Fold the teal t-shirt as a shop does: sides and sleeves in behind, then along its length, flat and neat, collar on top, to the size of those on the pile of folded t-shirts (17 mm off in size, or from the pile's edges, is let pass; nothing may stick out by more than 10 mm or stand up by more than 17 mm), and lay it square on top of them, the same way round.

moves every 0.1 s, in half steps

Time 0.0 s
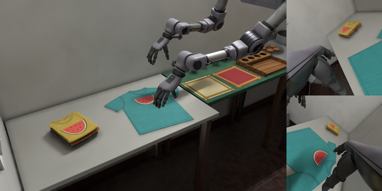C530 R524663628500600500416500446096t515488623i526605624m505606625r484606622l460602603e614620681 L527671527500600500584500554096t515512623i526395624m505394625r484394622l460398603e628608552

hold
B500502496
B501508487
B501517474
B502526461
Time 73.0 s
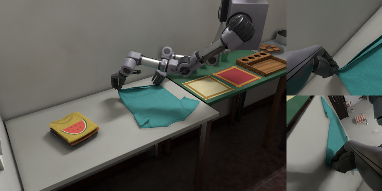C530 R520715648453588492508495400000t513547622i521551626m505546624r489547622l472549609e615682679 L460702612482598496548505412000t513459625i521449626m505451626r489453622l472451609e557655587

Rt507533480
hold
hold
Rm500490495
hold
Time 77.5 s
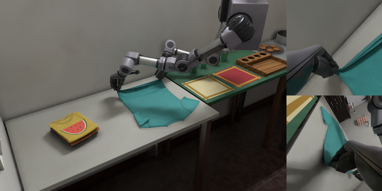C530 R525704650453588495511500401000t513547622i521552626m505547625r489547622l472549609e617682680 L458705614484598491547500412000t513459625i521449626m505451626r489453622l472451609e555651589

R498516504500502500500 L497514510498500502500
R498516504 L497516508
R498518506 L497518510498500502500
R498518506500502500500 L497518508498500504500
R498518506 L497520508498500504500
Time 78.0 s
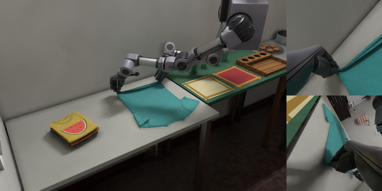C530 R525709651453588495509500400000t513547622i521552626m505547625r489547622l472549609e618682681 L457709616482598490548500412000t513459625i521449626m505451626r489453622l472451609e554649591

R498518506500502500500 L499520508498500504500
R498518506500504500500 L497518508
R496516506498504500500 L497516508498500504500
R498514504 L496516506
R498512504500502500500 L498514506
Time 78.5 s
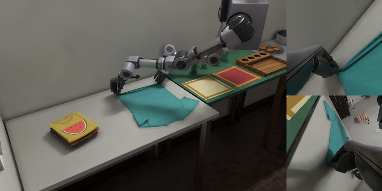C530 R524713652453588495507499400000t513547622i521552626m505547625r489547622l472549609e618682682 L457714618480597489548500412000t513459625i521449626m505451626r489453622l472451609e553648592

R498510504500502500500 L498512504500500502500
hold
L500504502
hold
hold
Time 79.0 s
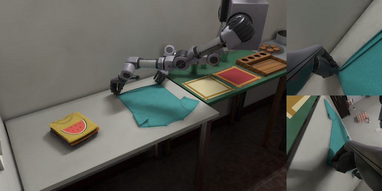C530 R524714653453588496506498400000t513547622i521552626m505547625r489547622l472549609e619682682 L456715618479597489548500412000t513459625i521449626m505451626r489453622l472451609e553647592

Ri498477489m500490494 Lt508460477r500499500
Rt505519489i499486494m500499497r499507501l499506502 Lt506473486i499513494m500504496r499493501l499494501
Rt502492500i501506499m500512500r499516501l497515502 Lt503500497i501493499m500490498r499484501l496482501
Rt502475502i502519500m500524501r498524500l495523500 Lt502520500i502481500m500478499r498473502l495478501
Rt501469503i502520500m500528503r498517499l496519500 Lt502524501i502478500r498481500l496480499
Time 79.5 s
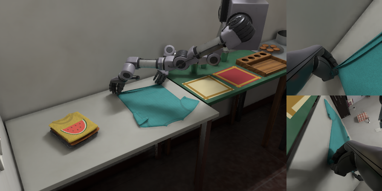C530 R524714653453588496506499400013t515534623i522563626m505563625r488566623l468567610e619682682 L456715618479597489548500412016t515467624i522437626m505436625r487432623l468432611e553647592

Rt500472502i502519498m500520500r499508499l498509499 Lt501522501i502481499m500483500r499491499l498489499
Rt500490500i501508499m500507499r499506499l499505499 Lt500509500i501492499m500493500r500496498
Rt500499500i500502500m500500499 Lt500501500i500498500
hold
hold
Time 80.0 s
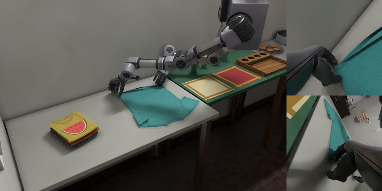C530 R524714653453588496506499400041t515519624i523575626m505575625r487574621l466575609e619682682 L456715618479597489548500412041t515481624i523425625m505425625r487425621l466425610e553647592

L498500502
R498500502
L498500502
R498500504 L498500502
R498500504502500500500 L498498504
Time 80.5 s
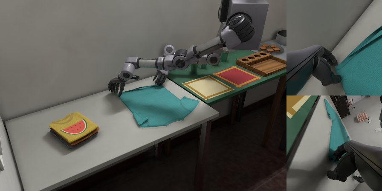C530 R524714653453588496506499400040t515519624i523574626m505574625r487575621l466575609e618682683 L456715619479597489548500412040t515481624i523425625m505425625r487425621l466425610e552646592

R496498506506500500500 L498498504502500502500
R494498506510500501500 L496498504504500504500
R494496506510500501500 L498496502506500504500
R494494504510500501500 L498492502506500504500
R496490502508500501500 L500490502
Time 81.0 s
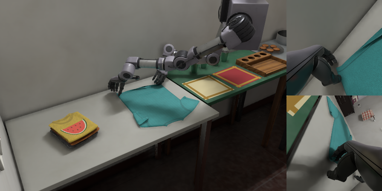C530 R522713655453588503506507400040t515519624i523574626m505574625r487575621l466575609e617682682 L455713620476597493548505412040t515481624i523425625m505425625r487425621l466425610e553647592

R498488500506500500500 L500488500
R500482500504500500500 L500482500502500500500
R500478500506502500500 L500478500
R500474500 L500474498502500502500
R500470498504500500500 L502472498502500502500
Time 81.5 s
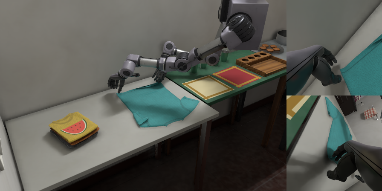C530 R522708655453588507506511401040t515519624i523574626m505574625r487575621l466575609e616682680 L455708620475597494547507412040t515481624i523425625m505425625r487425621l466425610e555650592

R500470500504500500500 L502472500
R500470500 L500472500502500500500
R500472500502500500500 L500472498
R500474500502500500500 L502476498502500500500
R500484498 L502486500
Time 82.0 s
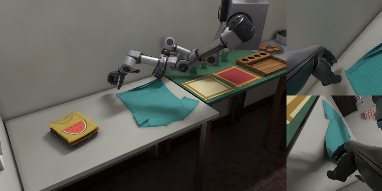C530 R522701655453588509506513401040t515519624i523575626m505574625r487575621l466575609e614681679 L456701619475597496547509412040t515481624i523425625m505425625r487425621l466425610e556652592

L500496500
hold
hold
hold
hold
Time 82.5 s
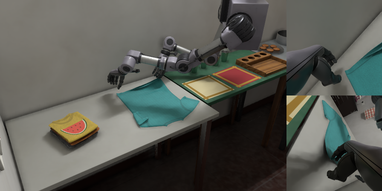C530 R522700655453588509506513401040t515519624i523575626m505574625r487575621l466575609e613681679 L456701620475597496547508412040t515481624i523425625m505425625r487425621l466425610e556652592

hold
hold
hold
hold
hold
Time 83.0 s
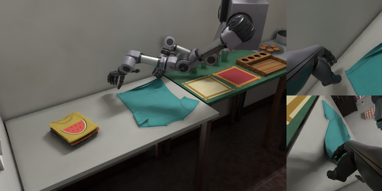C530 R522700655453588509506513401040t515519624i523575626m505574625r487575621l466575609e613681679 L456701619475597496547508412040t515481624i523425625m505425625r487425621l466425610e556652592

R500500502502500500500t500499500i500501500m500502500r500502500l500502500
R498500504t500495500i500505500m500505500r500505500l499505500
R498500506504500502500t500492500i501508500m500508500r499508500l498508500
R498500506t500490500i501510500m500510500r499510500l499507500
R500500504502502500500t500489500i501511500m500511500r499511500l499507500
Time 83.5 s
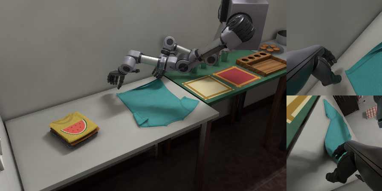C530 R522700656452587511505516401059t515510624i524584626m505584625r486584621l464583609e613681679 L456701620475597496547508412040t515481624i523425625m505425625r487425621l466425610e556652592

R498500504502502500500t500488500i501511500m500511500r499511500l498507499
R498500506504502500500t500488500i501511500m500511500r499511500l498508498
R498500506t500489500i501511500m500511500r499510500l498508497
R498500506502502500500t500489499i501509499m500511500r499509500l498508497
R498500504502502500500t500491499i501507499m500510500r499507500l498507497
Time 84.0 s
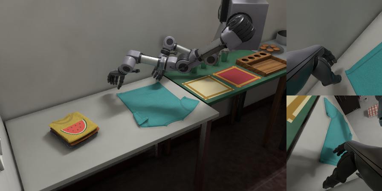C530 R522701658453587514504518402095t515492624i525601625m505602625r484601622l462596606e613681680 L456701620475597496547508412040t515481624i523425625m505425625r487425621l466425610e556652592

R500500504i501505499r499506500
R500498504502500500500r500504500l499504498
R500500506504502500500
R498500506r500501500
R498500504502502500500
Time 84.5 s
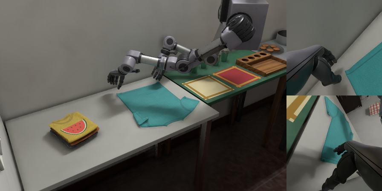C530 R522700659453587517503520402096t515488623i526605624m505606625r484606622l461601604e613681680 L456701619475597496547508412040t515481624i523425625m505425625r487425621l466425610e556652592

R498500506l500501500
R498500506504500502500
hold
R500500504504502500500
R498500504
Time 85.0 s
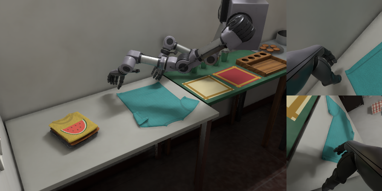C530 R521700661453586520501523403096t515488623i526605624m505606625r484606622l460602603e613681680 L456701619475597496547508412040t515481624i523425625m505425625r487425621l466425610e556652592

R498500506502502500500
R498500506
R500500504502500500500
hold
hold
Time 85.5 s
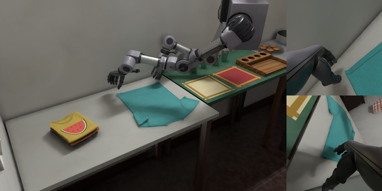C530 R521700662453586521501524403096t515488623i526605624m505606625r484606622l460602603e613681681 L456701619475597496547508412040t515481624i523425625m505425625r487425621l466425610e556652592

hold
hold
hold
hold
hold
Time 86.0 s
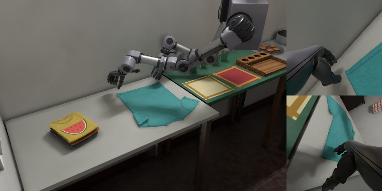C530 R521700662453586521501524403096t515488623i526605624m505606625r484606622l460602603e613681680 L456701620475597496547508412040t515481624i523425625m505425625r487425621l466425610e556652592

hold
hold
hold
hold
hold
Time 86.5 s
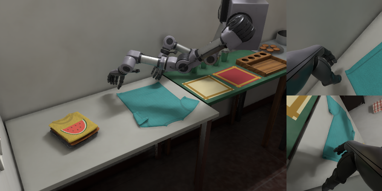C530 R521700662453586521501524403096t515488623i526605624m505606625r484606622l460602603e613681680 L456701620475597496547508412040t515481624i523425625m505425625r487425621l466425610e556652592

hold
hold
hold
hold
hold
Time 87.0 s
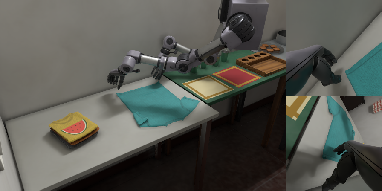C530 R521700662453586521501524403096t515488623i526605624m505606625r484606622l460602603e613681680 L456701620475597496547508412040t515481624i523425625m505425625r487425621l466425610e556652592

hold
hold
hold
hold
hold
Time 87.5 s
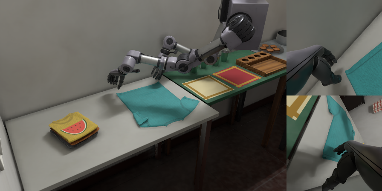C530 R521700662453586521501524403096t515488623i526605624m505606625r484606622l460602603e613681680 L456701620475597496547508412040t515481624i523425625m505425625r487425621l466425610e556652592

hold
hold
hold
hold
hold
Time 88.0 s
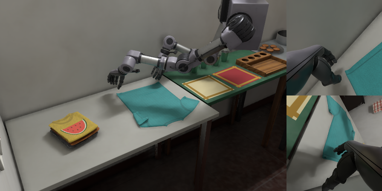C530 R521700662453586521501524403096t515488623i526605624m505606625r484606622l460602603e613681680 L456701620475597496547508412040t515481624i523425625m505425625r487425621l466425610e556652592

hold
hold
hold
hold
hold
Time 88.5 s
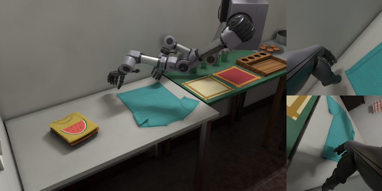C530 R521700662453586521501524403096t515488623i526605624m505606625r484606622l460602603e613681680 L456701620475597496547508412040t515481624i523425625m505425625r487425621l466425610e556652592

hold
hold
hold
hold
hold
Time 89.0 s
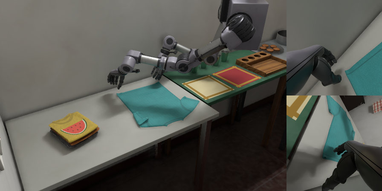C530 R521700662453586521501524403096t515488623i526605624m505606625r484606622l460602603e613681680 L456701620475597496547508412040t515481624i523425625m505425625r487425621l466425610e556652592

hold
hold
hold
hold
hold
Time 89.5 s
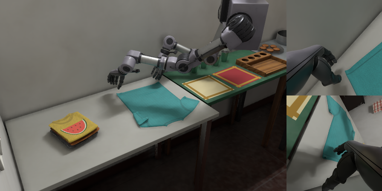C530 R521700662453586521501524403096t515488623i526605624m505606625r484606622l460602603e613681680 L456701620475597496547508412040t515481624i523425625m505425625r487425621l466425610e556652592

hold
hold
hold
hold
hold
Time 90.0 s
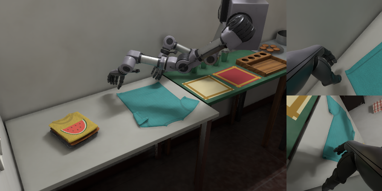C530 R521700662453586521501524403096t515488623i526605624m505606625r484606622l460602603e613681680 L456701620475597496547508412040t515481624i523425625m505425625r487425621l466425610e556652592

hold
hold
hold
hold
hold
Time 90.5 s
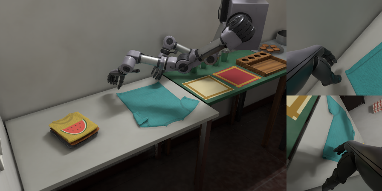C530 R521700662453586521501524403096t515488623i526605624m505606625r484606622l460602603e613681680 L456701620475597496547508412040t515481624i523425625m505425625r487425621l466425610e556652592

hold
hold
hold
hold
hold
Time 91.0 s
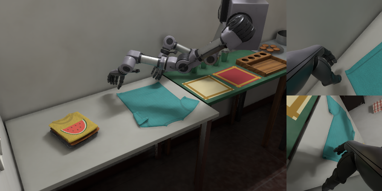C530 R521700662453586521501524403096t515488623i526605624m505606625r484606622l460602603e613681680 L456701620475597496547508412040t515481624i523425625m505425625r487425621l466425610e556652592

hold
hold
hold
hold
hold
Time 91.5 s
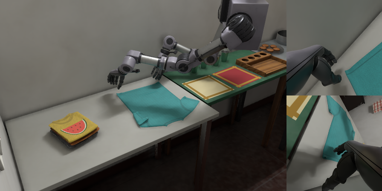C530 R521700662453586521501524403096t515488623i526605624m505606625r484606622l460602603e613681680 L456701620475597496547508412040t515481624i523425625m505425625r487425621l466425610e556652592

hold
hold
hold
hold
hold
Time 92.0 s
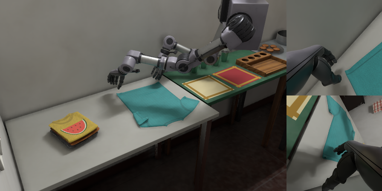C530 R521700662453586521501524403096t515488623i526605624m505606625r484606622l460602603e613681680 L456701620475597496547508412040t515481624i523425625m505425625r487425621l466425610e556652592

hold
hold
hold
hold
hold
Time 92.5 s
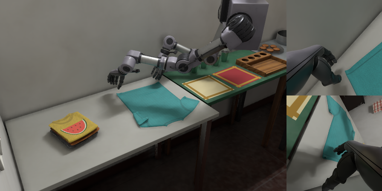C530 R521700662453586521501524403096t515488623i526605624m505606625r484606622l460602603e613681680 L456701620475597496547508412040t515481624i523425625m505425625r487425621l466425610e556652592

hold
hold
hold
hold
hold
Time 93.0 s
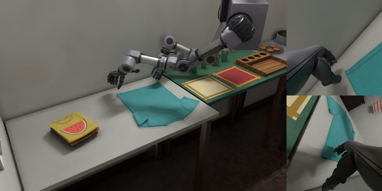C530 R521700662453586521501524403096t515488623i526605624m505606625r484606622l460602603e613681680 L456701620475597496547508412040t515481624i523425625m505425625r487425621l466425610e556652592

hold
hold
hold
hold
hold
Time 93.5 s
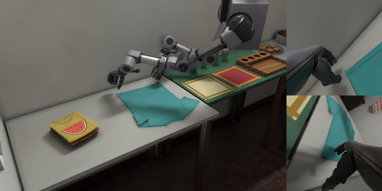C530 R521700662453586521501524403096t515488623i526605624m505606625r484606622l460602603e613681680 L456701620475597496547508412040t515481624i523425625m505425625r487425621l466425610e556652592

hold
hold
hold
hold
hold
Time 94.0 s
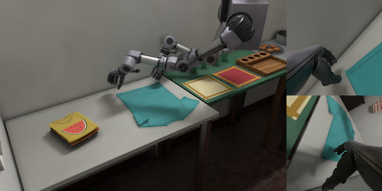C530 R521700662453586521501524403096t515488623i526605624m505606625r484606622l460602603e613681680 L456701620475597496547508412040t515481624i523425625m505425625r487425621l466425610e556652592

hold
hold
hold
R500492500e502492500 L500492500e502494500
R500478500e502478500 L500478500e502478500
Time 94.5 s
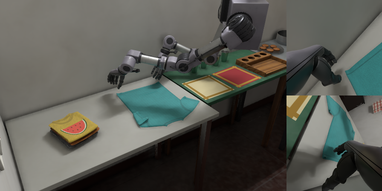C530 R521699662453586521501524403096t515488623i526605624m505606625r484606622l460602603e613681680 L456700619475597496547509412040t515481624i523425625m505425625r487425621l466425610e556651592

R500460500e500462500 L500460500e502464500
R498448500e498456500 L500448500e502456502
R500448500e498454500 L500448500e500456502
R500450500e498456500 L500450500e500456500
R500454500e500456500 L500454500e500456500
